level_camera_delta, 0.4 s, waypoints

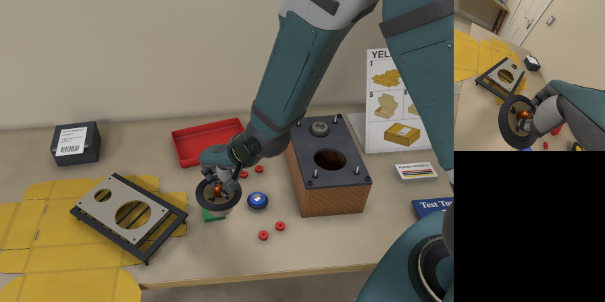R -38 641 557, 1 100 0, -73 0 69, 8, tips 16 30 124, 16 61 125, 7 45 63. Base. Camera 839, -2 69 72, 100 3 0

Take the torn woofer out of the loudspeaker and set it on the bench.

R491598489500498501492t502517495i502485495m500500501 B500500500
